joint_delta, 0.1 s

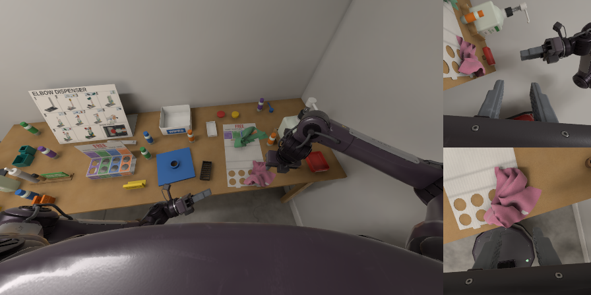R joints 50 56 -67 115 -83 -31 -33, 407 -215 195, 14 1 -99, -10 -100 -2, 42. L joints 25 48 -107 86 50 42 -65, 319 55 149, 39 -92 10, -41 -8 91, 35. Torso joints 896. Base. Head 0 57. Camera 124 0 793, 54 0 -84, 0 -100 0

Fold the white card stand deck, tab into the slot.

R586402389415520525506500 L498496501493501501502500
